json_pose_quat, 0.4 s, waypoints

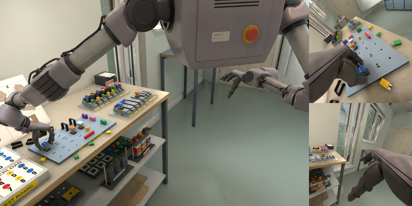R 316 -239 211, 45 38 -81, 89 -17 42, 96, tips 15 -12 123, 26 105 124, 5 106 125, -16 106 122, -40 102 103. L 301 645 45, 0 0 -100, -73 69 0, 34, tips 15 -22 125, 23 -71 125, 5 -71 126, -11 -40 66, -27 -38 60. Base. Camera -650 342 655, 88 -19 -44, -23 -97 -3
{"right": {"position": [0.316, -0.239, 0.211], "rotation": [0.012, 0.698, 0.645, 0.310], "gripper": 0.096, "thumb": [0.015, -0.012, 0.123], "index": [0.026, 0.105, 0.124], "middle": [0.005, 0.106, 0.125], "ring": [-0.016, 0.106, 0.122], "little": [-0.040, 0.102, 0.103]}, "left": {"position": [0.301, 0.645, 0.045], "rotation": [0.001, -0.395, 0.919, 0.000], "gripper": 0.034, "thumb": [0.015, -0.022, 0.125], "index": [0.023, -0.071, 0.125], "middle": [0.005, -0.071, 0.126], "ring": [-0.011, -0.040, 0.066], "little": [-0.027, -0.038, 0.060]}, "base": [0.000, 0.000, 0.000]}

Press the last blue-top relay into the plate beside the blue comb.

{"right": {"position": [0.316, -0.240, 0.211]}, "left": {"position": [0.301, 0.645, 0.041], "rotation": [0.001, -0.394, 0.919, 0.001], "gripper": 0.033}}
